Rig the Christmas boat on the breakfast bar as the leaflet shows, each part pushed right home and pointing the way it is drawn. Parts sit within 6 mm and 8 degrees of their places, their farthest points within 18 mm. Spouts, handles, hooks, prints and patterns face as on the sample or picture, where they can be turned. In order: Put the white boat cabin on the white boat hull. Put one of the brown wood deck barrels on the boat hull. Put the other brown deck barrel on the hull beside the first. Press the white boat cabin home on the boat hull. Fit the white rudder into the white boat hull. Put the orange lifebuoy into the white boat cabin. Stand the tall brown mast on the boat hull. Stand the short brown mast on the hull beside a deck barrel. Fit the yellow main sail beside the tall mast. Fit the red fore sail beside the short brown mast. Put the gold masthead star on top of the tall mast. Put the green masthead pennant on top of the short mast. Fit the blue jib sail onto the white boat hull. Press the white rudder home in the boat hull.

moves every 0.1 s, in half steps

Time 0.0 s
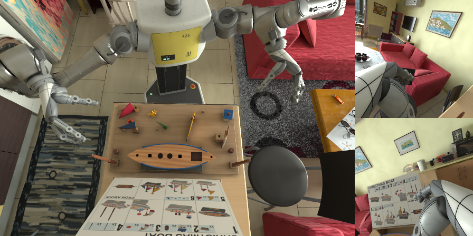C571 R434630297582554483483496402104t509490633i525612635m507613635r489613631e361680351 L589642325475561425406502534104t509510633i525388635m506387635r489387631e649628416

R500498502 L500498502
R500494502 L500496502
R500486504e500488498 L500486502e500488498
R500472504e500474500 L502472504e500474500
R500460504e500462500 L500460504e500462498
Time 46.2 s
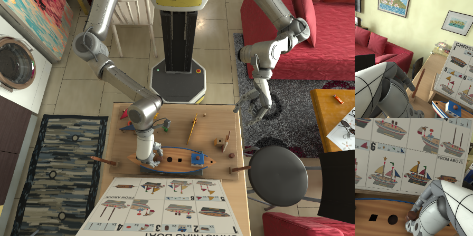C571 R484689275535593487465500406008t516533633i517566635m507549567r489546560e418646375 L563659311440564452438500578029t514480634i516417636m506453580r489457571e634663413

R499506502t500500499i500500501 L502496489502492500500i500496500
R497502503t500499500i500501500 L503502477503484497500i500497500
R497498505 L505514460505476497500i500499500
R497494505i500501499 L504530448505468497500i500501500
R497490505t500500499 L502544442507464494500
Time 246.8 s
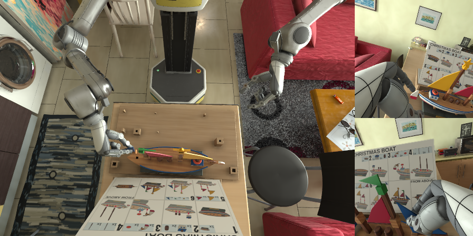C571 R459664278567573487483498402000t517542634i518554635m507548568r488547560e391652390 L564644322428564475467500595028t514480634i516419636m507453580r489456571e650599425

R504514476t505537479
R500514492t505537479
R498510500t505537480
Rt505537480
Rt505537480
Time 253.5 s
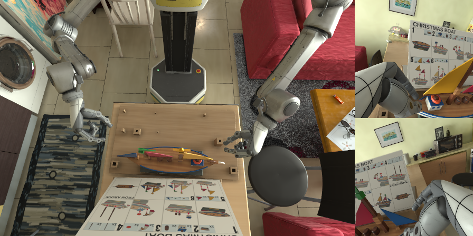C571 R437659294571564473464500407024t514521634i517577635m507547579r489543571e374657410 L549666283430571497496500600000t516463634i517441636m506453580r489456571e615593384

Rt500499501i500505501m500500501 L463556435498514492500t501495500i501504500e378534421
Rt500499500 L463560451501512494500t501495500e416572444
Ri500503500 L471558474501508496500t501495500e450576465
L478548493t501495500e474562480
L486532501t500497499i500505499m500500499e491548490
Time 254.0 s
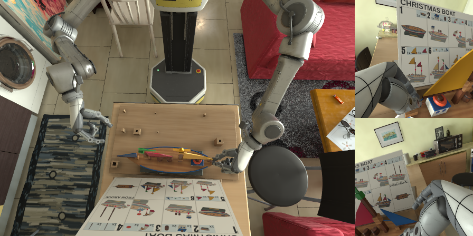C571 R437659294572564473464500407028t514520634i517582635m507547580r489543572e374657410 L539682271433574504506499600000t517457635i518443636m506453580r489456571e596604371

R501498504 L493518504t500496498i500506498m501500497r500500497e492530494
Li501506498m501500496
L499502504i500503499m500500497r500500497
Lt500495499i500501500
Li500501500m500500501r501500500
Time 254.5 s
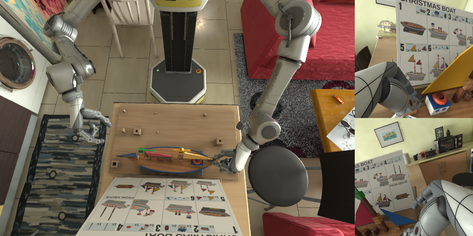C571 R437659294572564473464500407028t514520634i517582635m507547580r489543572e374657410 L539683271433574504505500600000t517458635i518446635m507453576r489456568e596607371

L501498504t501493499i501504499m500500501
Lm500500499r500500499
R503498503 Lt501495498m500500498
L503498505t501496498i501503499m500500498
hold
Li500504498m500500499r500500499
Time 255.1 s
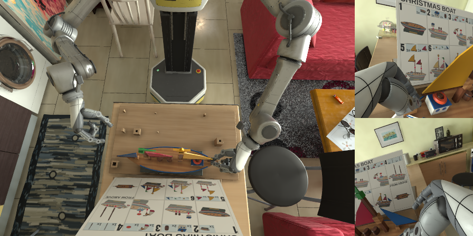C571 R437659294572564473464500407028t514520634i517582635m507547580r489543572e374657410 L539683271433574504505500600000t517457634i519444636m507453575r489456567e596607371

hold
Li500504499m500500499r500499499
R502496501 L501500504
L501504504
L500508502
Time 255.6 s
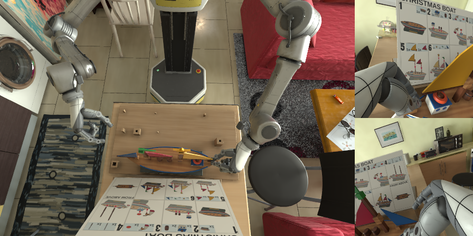C571 R437659294572564473464500407028t514520634i517582635m507547580r489543572e374657409 L539684271433574504505500600000t517457634i518445636m507453574r489455565e596608371

L500512502
L499516502i501506498
L499520502t501495499i501506498
L498524500m500500499r500500499
L500528500m500500498
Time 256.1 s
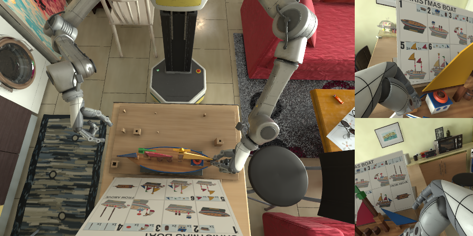C571 R437658295572564473464500407028t514520634i517582635m507547580r489543572e374657409 L539685271433574503505500600000t517456634i519447635m507453573r489455565e595610371

R501502498 L500532500r500500499
L498532500
L498532500
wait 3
L499534502
L499536502
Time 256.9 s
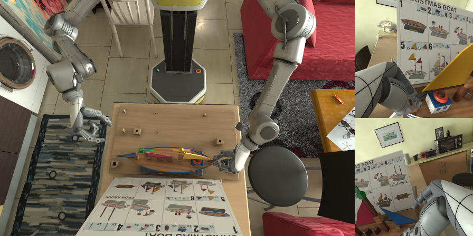C571 R437658295572564473464500407028t514520634i517582635m507547580r489543572e375657409 L539686271432573503505501600000t517457634i519447635m507453572r489455564e594611370

L499536504
L499538504
L499538504t501493498i501506498r500500499
hold
hold
L499528502t500495499i500505498
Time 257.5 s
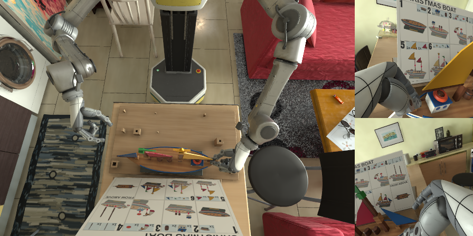C571 R437658295572564473464500407028t514520634i517582635m507547580r489543572e375657409 L539686271432573503505501600000t517457634i519447635m507453572r489455563e595612370

L500516502t500498500i500502500
L505496503t500501500i500499500
L509476504
L517460504t500501500i500499501
L522446507t500502500i500496501m500500502r500500502
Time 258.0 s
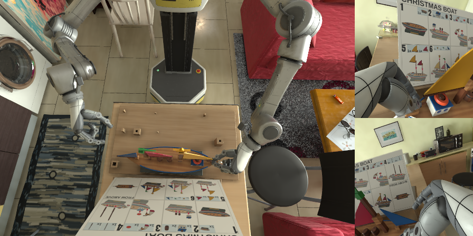C571 R437659294572564473464500407028t514520634i517582635m507547580r489543572e374657409 L540682271433574504505500600000t517459634i519445635m507453572r489455563e597606372

L529440518t499506500i499492500m500500505r500501505e519468512
L531432527t499509500i498489500m500500506r500501506
L535426541t499510500i498487500m500500505
L536424553500502500500t498511500i498488500r500500503
L531428560t498511500i499489500m500500502
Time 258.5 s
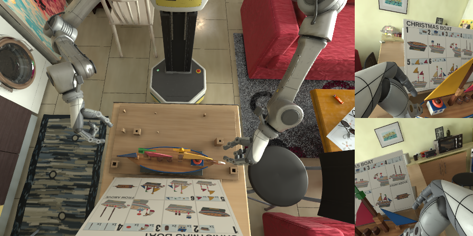C571 R437659294572564473464500407028t514520634i517582635m507547580r489544572e374657410 L548664278433574503505500600012t515471634i517431636m507453579r489456570e607591380

L524438558t498511500i499489500
L516458541t498511500i500489500
L510478524t498511500i500489500
L503492512t499509500i500491500
Lt499504500
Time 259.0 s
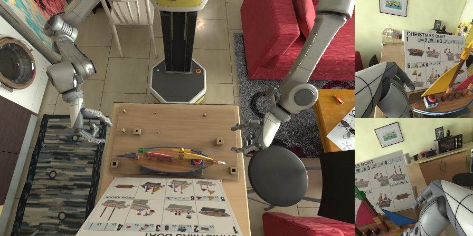C571 R437659294572564473464500407028t514520634i517582635m507547580r489543572e374657409 L552654288433574503505500600038t512488635i516414636m507453580r489456571e614582388

hold
Lt500498500
hold
hold
L500498502
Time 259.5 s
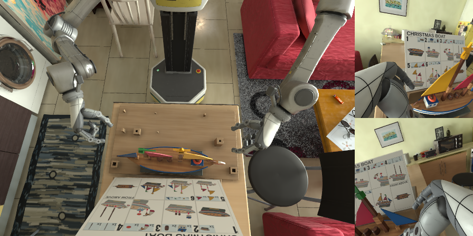C571 R437659294572564473464500407028t514520634i517582635m507547580r489543572e374657409 L552654288433574504506500600039t512487635i516412636m507453580r489456571e614582388

hold
hold
hold
hold
hold
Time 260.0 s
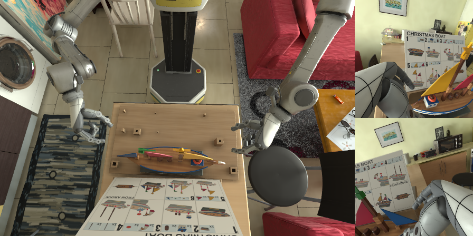C571 R437659294572564473464500407028t514520634i517582635m507547580r489544572e374657409 L552654287433574504506500600039t512487635i516412636m507453580r489456571e614582388

done
